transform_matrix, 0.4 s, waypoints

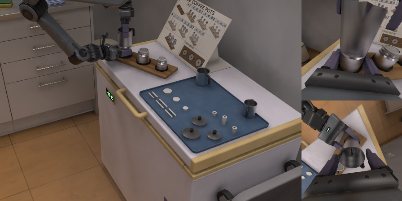R 450 45 151, 0 0 -100, 92 38 0, 84. L 447 48 48, 84 -50 -22, -51 -86 0, 66. Base. Camera -1231 -519 951, 80 20 -57, 26 -97 3
right matrix: -0.380 0.925 0.005 0.450 0.925 0.380 -0.002 0.045 -0.003 0.004 -1.000 0.151; gripper: 0.084
left matrix: 0.192 -0.511 0.838 0.447 -0.117 -0.860 -0.497 0.048 0.975 -0.003 -0.224 0.048; gripper: 0.066
base: 0.000 0.000 0.000

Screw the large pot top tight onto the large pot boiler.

right matrix: -0.401 0.916 0.005 0.450 0.916 0.401 -0.001 0.045 -0.003 0.004 -1.000 0.145; gripper: 0.057
left matrix: 0.198 -0.507 0.839 0.446 -0.113 -0.862 -0.494 0.049 0.974 0.003 -0.228 0.049; gripper: 0.056
